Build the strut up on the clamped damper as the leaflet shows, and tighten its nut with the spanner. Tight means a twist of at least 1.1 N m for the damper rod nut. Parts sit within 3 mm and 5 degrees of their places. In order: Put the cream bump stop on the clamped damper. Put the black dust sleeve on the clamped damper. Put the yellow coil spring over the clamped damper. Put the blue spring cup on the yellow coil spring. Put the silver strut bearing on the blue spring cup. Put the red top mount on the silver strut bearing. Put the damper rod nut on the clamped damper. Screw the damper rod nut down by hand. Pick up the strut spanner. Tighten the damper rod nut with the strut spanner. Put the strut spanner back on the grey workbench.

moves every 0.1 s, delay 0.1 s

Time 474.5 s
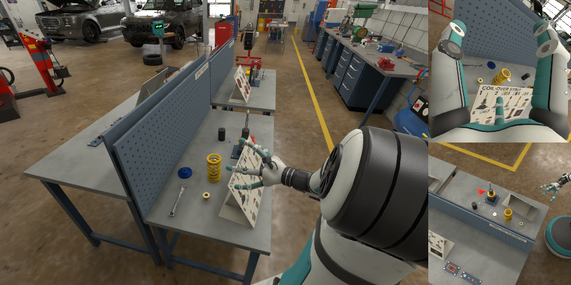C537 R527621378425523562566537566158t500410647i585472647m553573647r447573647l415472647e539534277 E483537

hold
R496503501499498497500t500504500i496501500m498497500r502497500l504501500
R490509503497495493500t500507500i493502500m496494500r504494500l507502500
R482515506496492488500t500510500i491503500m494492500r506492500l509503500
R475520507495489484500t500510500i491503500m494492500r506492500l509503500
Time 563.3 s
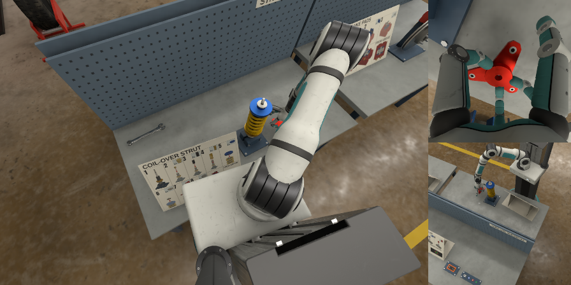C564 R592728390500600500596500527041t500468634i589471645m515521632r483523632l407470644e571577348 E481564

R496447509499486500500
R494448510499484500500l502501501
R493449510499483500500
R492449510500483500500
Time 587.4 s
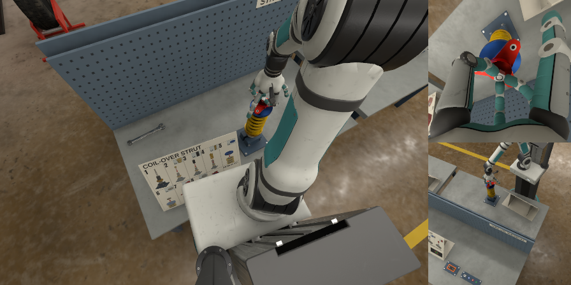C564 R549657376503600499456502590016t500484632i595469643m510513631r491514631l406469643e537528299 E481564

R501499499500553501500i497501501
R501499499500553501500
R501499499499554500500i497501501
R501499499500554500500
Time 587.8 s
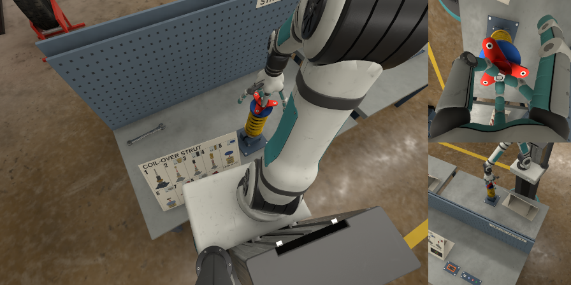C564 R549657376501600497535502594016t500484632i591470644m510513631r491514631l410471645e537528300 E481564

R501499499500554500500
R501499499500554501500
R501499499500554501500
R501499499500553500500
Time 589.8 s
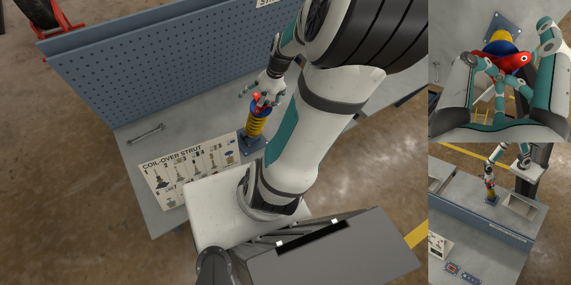C564 R549657376498600502510502401017t500483633i589471645m509513632r490514632l410471645e537528298 E481564

R501499499500471500500t500499500r499501500
R500500499500458500500m501501500r499501500
R500500499500451500500t500498499m502502500r498502500
R501499499501448500500t500498499
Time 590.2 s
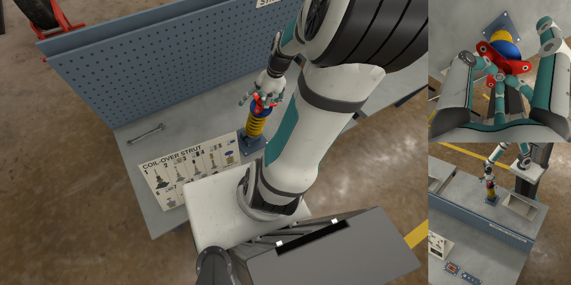C564 R549657376497600500558502418020t500482633i589471645m510514632r490515632l410471645e537528299 E481564

R501499500501448500500
R501499500500448500500i505498497m500501500l495498497
R501500500500448500500t500499500i512496493l487496492
R500500500500448500500i513496492m500501501l487496492
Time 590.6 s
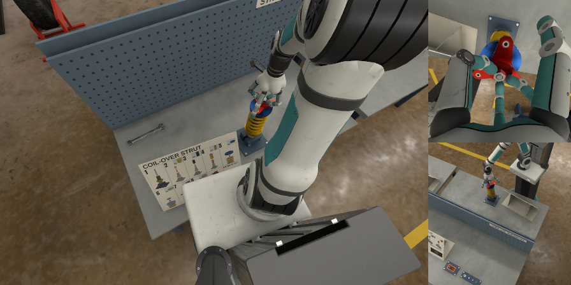C564 R550657376497600498599502485024t500480632i592470643m512515632r488516632l408470644e538528300 E481564

R500499500500448500500i515495490m501501501r499501501l487496491
R500499500501447500500i512496492l490497492
R501499499501446500500i509497493l492497494
R501499499500446500500i505499496m500501500l494498496
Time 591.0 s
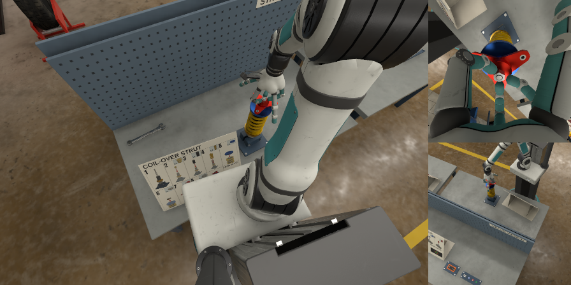C564 R549657376499600498579502561025t500479632i609464632m512516632r488517632l393465633e537528301 E481564

R500499500500446500500l496499497
R500500500500447500500
R500500499500448500500
R500499499500448500500
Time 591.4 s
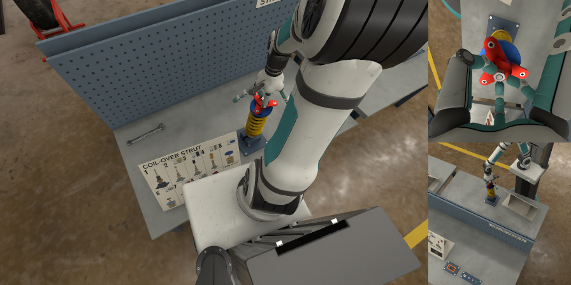C564 R549657376501600498499502600026t500479632i613464629m512517632r488517633l388464630e537528300 E481564

R500499499501448500500
R500499499501448500500
R500499499500449499500
R500500499500450499500
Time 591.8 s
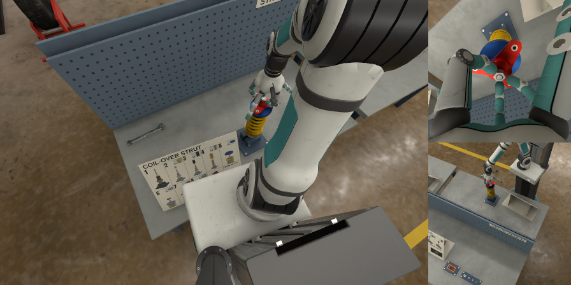C564 R549657376502600500435502576026t500479632i613464629m512517632r488517633l387463629e537528299 E481564

R500500499500451500500
R501500499500451500500
R501499499500451500500
R501499499500450500500
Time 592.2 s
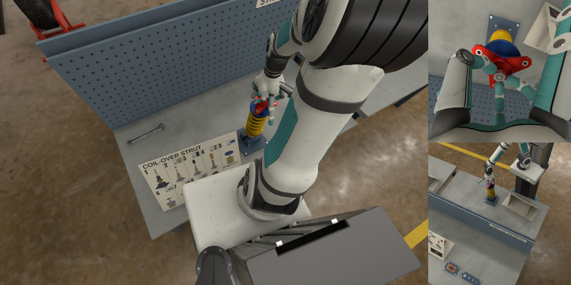C564 R549657376502600502401502511026t500479632i613464629m512517632r488517633l387463629e537528298 E481564

R501499499501451500500
R501499499501452500500
R501499499500452500500
R500500499500451500500
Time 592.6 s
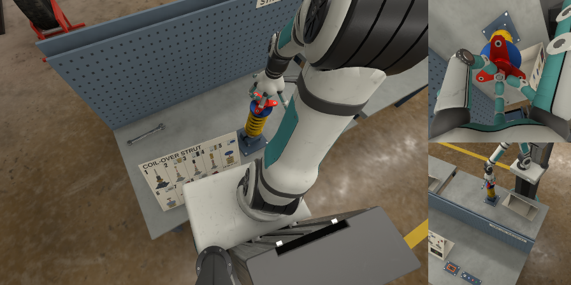C564 R549657376500600503420502440026t500479632i613464629m512517632r488517633l387463629e537527298 E481564

R501500499500453500500
R501499499500470500500
R501499499501489500500
hold
